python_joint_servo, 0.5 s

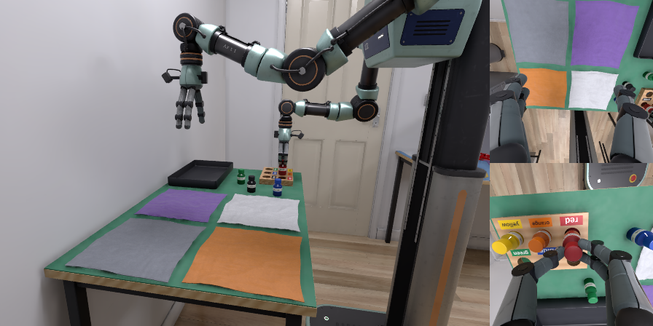R joints -10 20 105 20 -94 -85, 366 -330 107, 0 0 -100, 1 100 0, 18, tips 0 -17 145, 12 18 146, -12 18 147. L joints 45 -14 68 -11 -113 96, 614 126 314, 0 0 -100, 0 -100 0, 126, tips 0 75 145, 12 -74 147, -12 -74 147. Torso joints 861. Base. Camera 341 850 386, 16 -96 -24, -98 -17 2
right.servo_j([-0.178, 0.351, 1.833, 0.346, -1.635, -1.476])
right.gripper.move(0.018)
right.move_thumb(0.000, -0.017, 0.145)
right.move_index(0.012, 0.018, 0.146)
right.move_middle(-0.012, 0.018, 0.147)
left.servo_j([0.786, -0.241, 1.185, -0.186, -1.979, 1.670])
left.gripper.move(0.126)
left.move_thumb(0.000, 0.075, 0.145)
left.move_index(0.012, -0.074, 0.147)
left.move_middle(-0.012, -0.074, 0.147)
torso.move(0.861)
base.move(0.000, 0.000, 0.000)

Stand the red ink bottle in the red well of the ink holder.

right.servo_j([-0.176, 0.336, 1.804, 0.332, -1.611, -1.489])
right.gripper.move(0.003)
right.move_thumb(0.000, -0.004, 0.140)
right.move_index(0.012, 0.008, 0.142)
right.move_middle(-0.012, 0.007, 0.143)
left.servo_j([0.785, -0.241, 1.186, -0.186, -1.980, 1.669])
